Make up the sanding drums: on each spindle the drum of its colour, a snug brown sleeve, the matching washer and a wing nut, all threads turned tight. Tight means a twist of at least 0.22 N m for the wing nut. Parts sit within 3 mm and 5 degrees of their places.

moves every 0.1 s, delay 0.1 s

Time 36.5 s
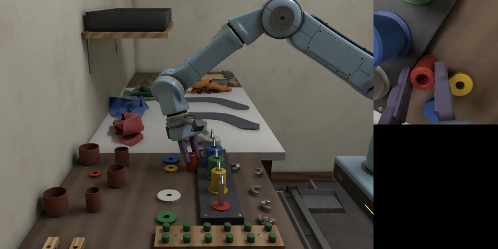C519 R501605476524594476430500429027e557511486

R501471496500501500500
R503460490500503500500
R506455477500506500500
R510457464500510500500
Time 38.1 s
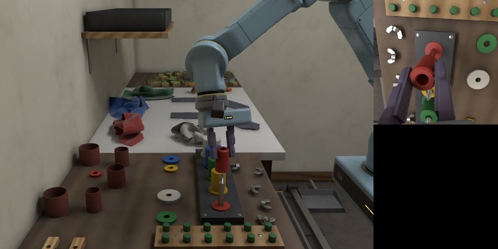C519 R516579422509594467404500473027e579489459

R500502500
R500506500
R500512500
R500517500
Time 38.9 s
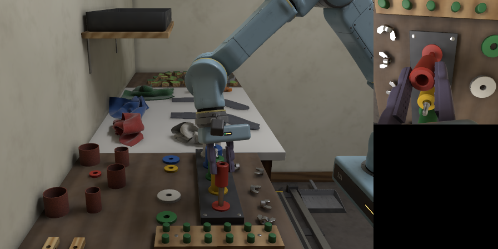C519 R516591422509594467404500473027e574494458

R500521500
R500517500
R500511500
R500505500
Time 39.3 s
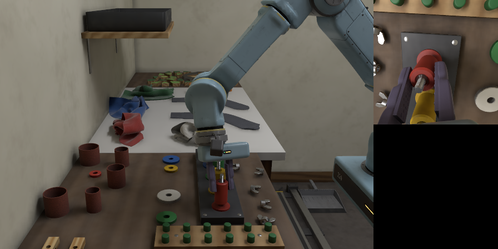C519 R516599422509594467404500473027e570498457

R500501500
hold
hold
R500501500500500500510
R499501500500500500508
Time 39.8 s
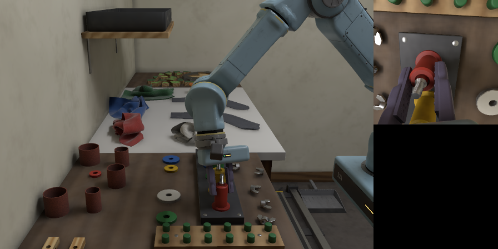C519 R516600422509594467404500473027e570498457

hold
hold
R500498500
R499495500
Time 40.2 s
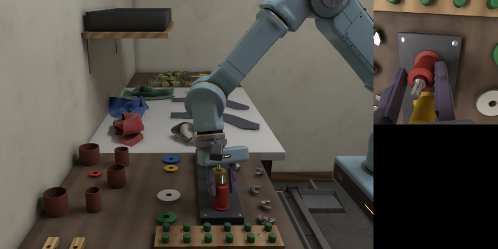C519 R515600422509594467404500473035e570498457

R499486500
R499476500
R497468501500502500500
R494464504499504500500
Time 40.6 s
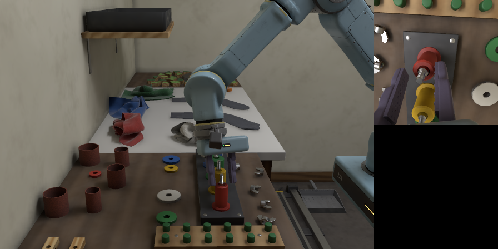C519 R515590423509594467403500474035e574494457

R486469512498509499500
R474479524496516499500
R462491533494523499500e488506522
R456499539492527500500e483511524
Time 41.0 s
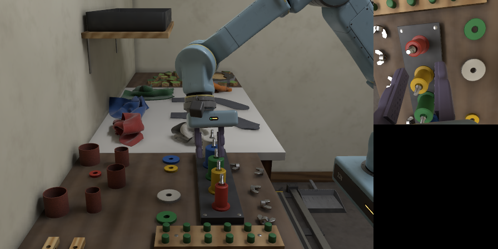C519 R506581430503592462400500492035e575492461

R452504542492529501533
R451506542492530502500
R451507543492530503500
R450508545493530504500
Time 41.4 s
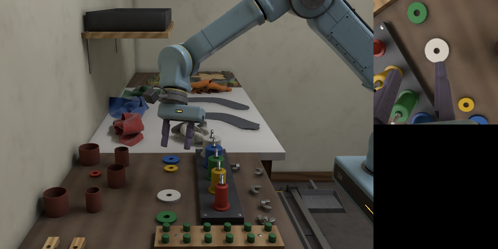C519 R485582448483587454406501535050e568498470

R450509544494529505500
R451509543494530506500
R450510545494530507500
R451510546495530507500
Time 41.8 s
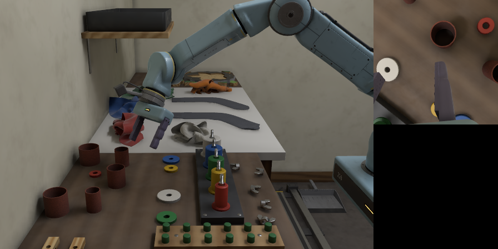C519 R461586469454580460435500576068e557510478

R451510546496530507500
R451511546497530508500
R453512545498529508500
R457512543499527508500
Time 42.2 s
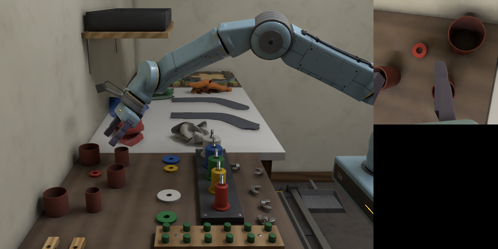C519 R440591490433572482474501597068e549526480

R464511534500522507500
R475509523500515505500
R486505511501509503500
R495501504501504502500
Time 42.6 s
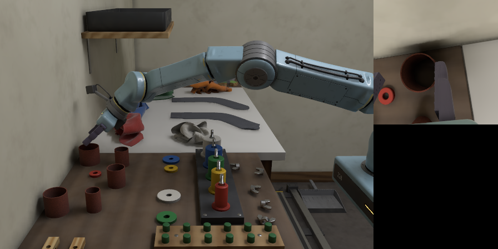C519 R429595500427568497497501600068e544540480

hold
hold
hold
R500503500
R500506500
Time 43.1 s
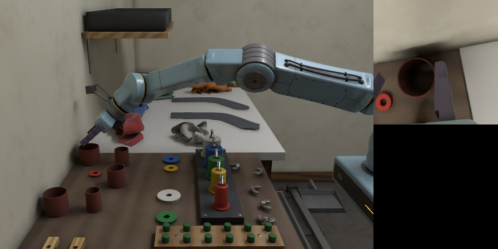C519 R429595500426567499499500600068e543542479

R500512499
R500516499
R500516498
R500512498
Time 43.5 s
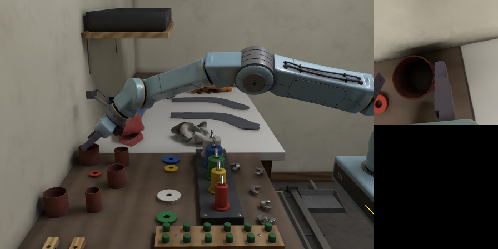C519 R429601500426567499499500600068e542544480

R500507497
R500504498
hold
hold
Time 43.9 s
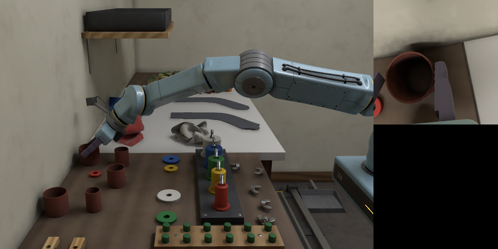C519 R429603499426567499499500600068e542545479

R500500500500500500480
hold
hold
hold
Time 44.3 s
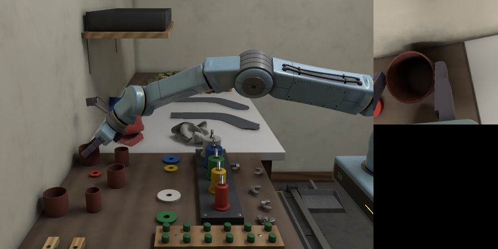C519 R429603499426567499499500600056e542545479

hold
hold
hold
R500500500500500500490
hold
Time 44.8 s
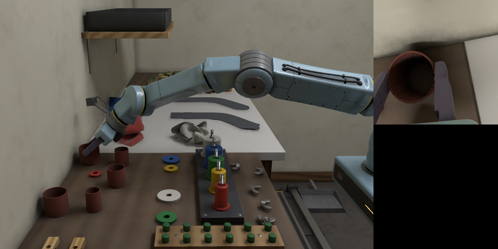C519 R429603499426567499499500600055e542545479

hold
hold
hold
R501493500
R504483500
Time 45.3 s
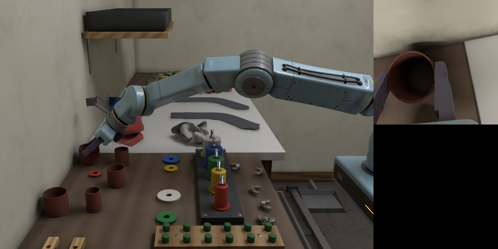C519 R429603499426567499499500600055e542545479

R512468500500498500500
R521459499500497500500
R533458499500495500500
R542464498500491499500
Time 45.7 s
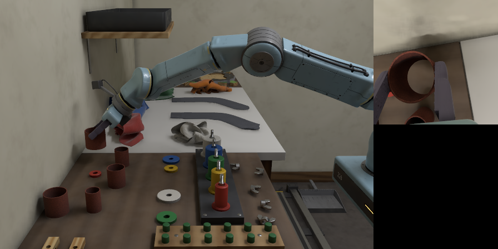C519 R435589499425566497496500600055e546531479

R550470497499486499500
R554477495499482499500
R559482494500475499500
R562486494500469500500
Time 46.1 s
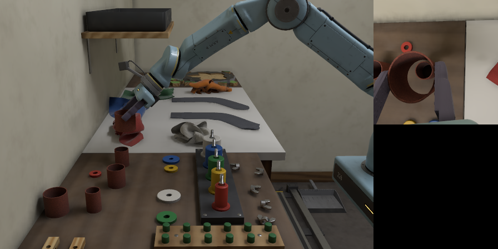C519 R461576497430567477468499595055e566501492

R564490494499463500500
R565494494499458499500
R562498494500456499500
R558502496500455499500
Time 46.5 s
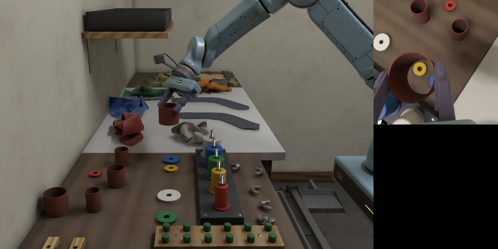C519 R488572495454567441421499561055e578493506

R553506497500456499500
R548511499500459499500
R535512499499469499500
R522510500499480498500
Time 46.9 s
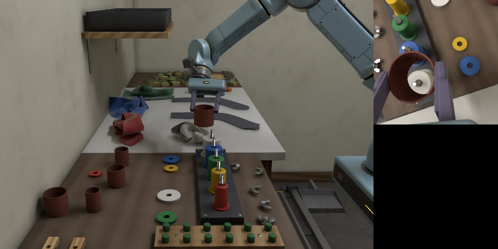C519 R508575494493567426400499508055e578497514

R510507501500490499500
R503503501
R500501500500499500500
R500500500
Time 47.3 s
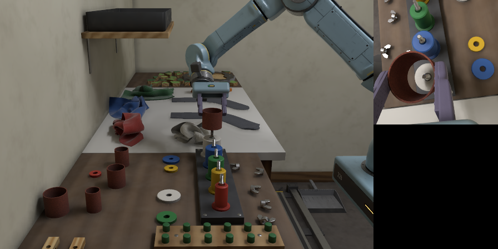C519 R511577494500567425400500499055e577498515

hold
hold
R500503500
R500506500
R500512500
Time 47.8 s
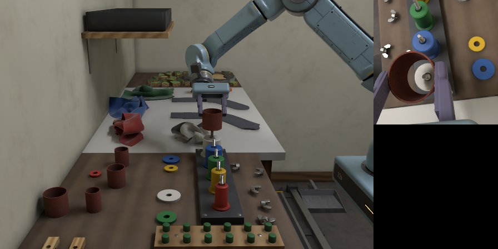C519 R511578494501567425400500499055e577499515

R500516500
R500516500e496508506
R500513500
R500510500
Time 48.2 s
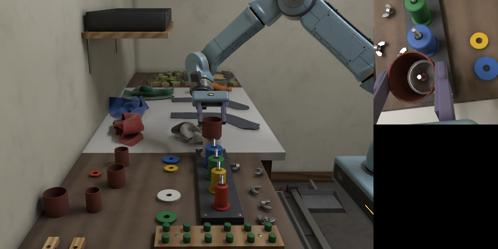C519 R511585494501567425400500499055e575502517

R500509500
R500508500
R500511500
R500511500
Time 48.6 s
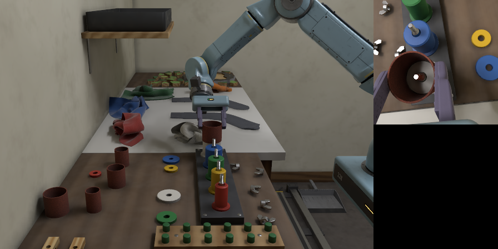C519 R511588494501566425400500499055e574504518

R500511500
R499511500
R499511500
R500511500
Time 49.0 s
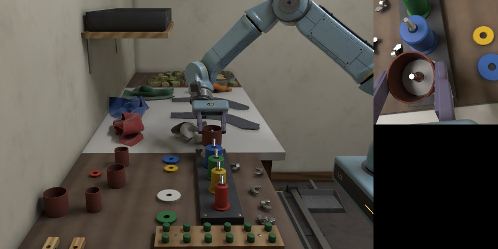C519 R511591494501566425400500499055e572506519

R500511500
R500510500
R500510500
R499510500
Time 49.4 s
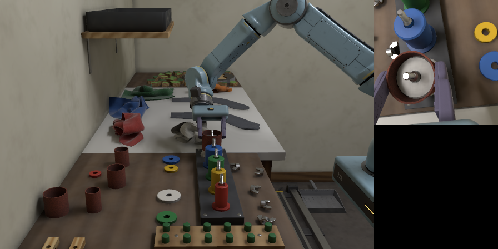C519 R511595494501566425400500499055e571507519

R499510500
R499510500
R500510500
R500509500
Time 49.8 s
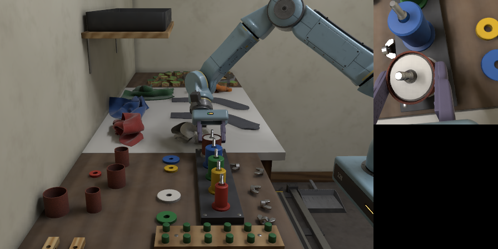C519 R511598494501566425400500499055e570509520

R500507500
hold
hold
R499500500500500500500
hold
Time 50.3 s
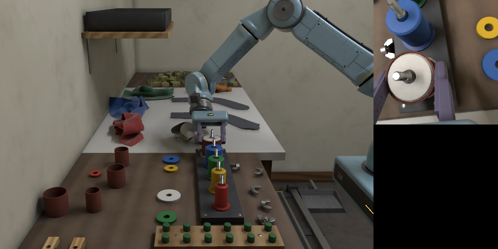C519 R511598494501566425400501499055e570510520

hold
hold
R499500500500500500510
R499500500500500500509
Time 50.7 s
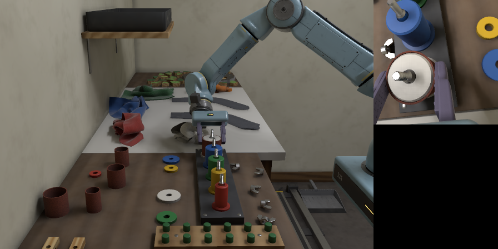C519 R511598494501566425400501499055e570509520

hold
R500500500
hold
R500501500501500501500
R499497500
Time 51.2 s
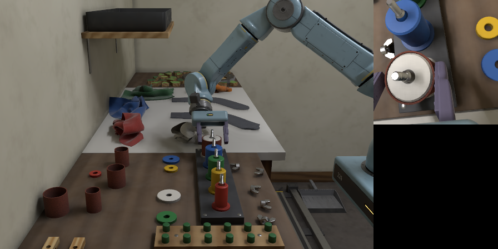C519 R511599494501566425400501499064e570509520

R497484499
R494470498501502500500
R488459494502505500500
R479456489504509500500
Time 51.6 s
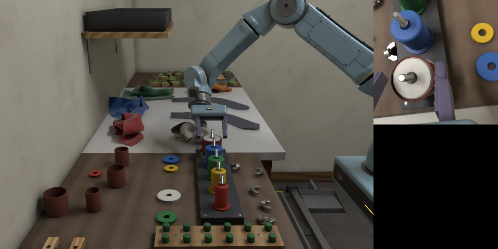C519 R508589493499568426400500501064e573503516

R467464483506514499500
R458477477507518499492
R450491474508522498500
R448503474508523497500
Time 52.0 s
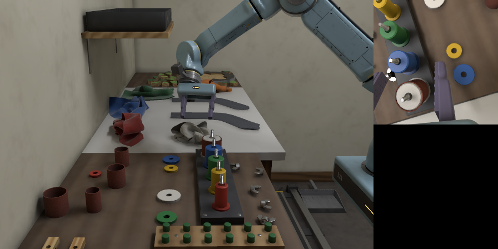C519 R493576485484574435403500524060e571499502

R447513473509523497500
R448519473509523497500
R449524474508523496500
R451528476507522495500
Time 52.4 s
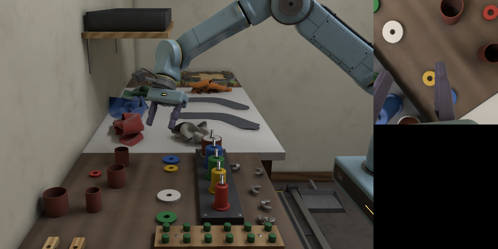C519 R473580474471582451414500551056e562505489

R456529478506520495500
R463527481505517496500
R474523487504512497500
R485516493502507499500
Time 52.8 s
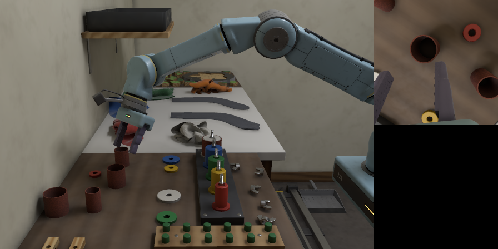C519 R453593463465588469435501576056e549526471

R494507498501504500500
R498503499
hold
hold
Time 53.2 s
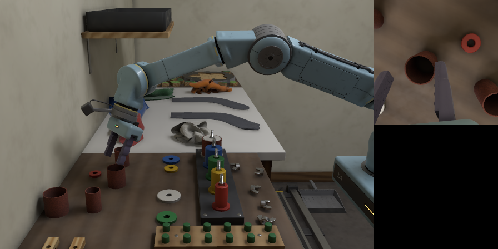C519 R450595462464589472439500579056e548529470

hold
R500503501
R500507501
R501514501
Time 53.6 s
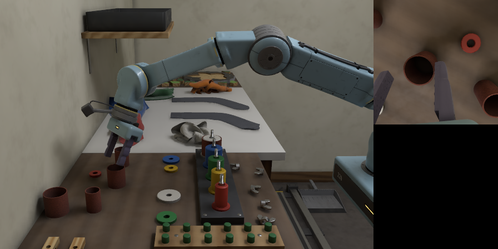C519 R450597462464589472439500579056e547530470

R501518500
R501518499
R501515498
R502510498
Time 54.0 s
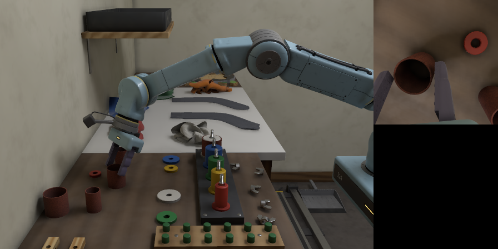C519 R451604462464589472439500579056e547531470

R501505498
hold
R500500500
R500500501500500500481
hold
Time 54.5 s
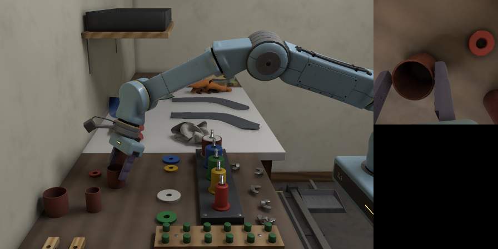C519 R451606462464589472439500579056e546532470

R500500500
hold
hold
hold
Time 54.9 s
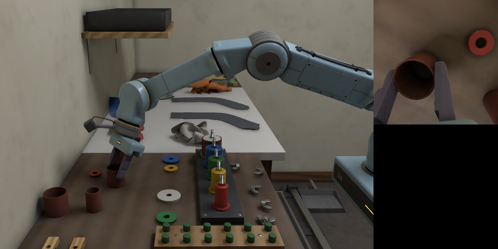C519 R451606462464589472439500579043e546532470

hold
R500500500500500500490
hold
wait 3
R504492500500498500500
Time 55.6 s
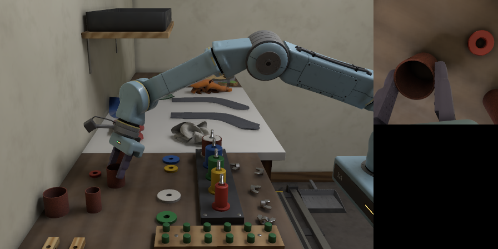C519 R451606462464589472439500579043e546532470

R509482499500495500500
R519469498500490500500
R530461497500484500500
R542458496500477500500
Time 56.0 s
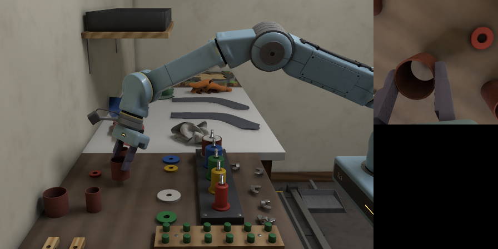C519 R455598461466589469432500574043e550525471

R550462495500472499500
R556466495500469499500
R559471495500468499500
R562478495500466499500
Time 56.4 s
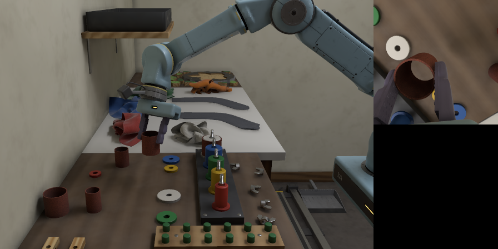C519 R479580459482589458407499537043e565500478

R563485495500465499500e528471515
R560495496500467499500
R552505497500472499500
R536512497500480499500
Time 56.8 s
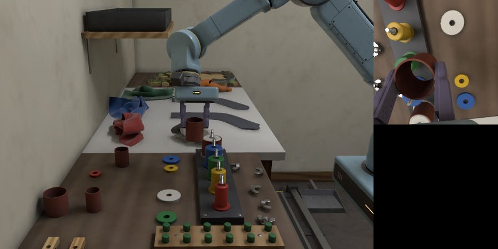C519 R505575458504589455401499489043e576490483

R521512499500488499500
R509508500500494499500
hold
hold
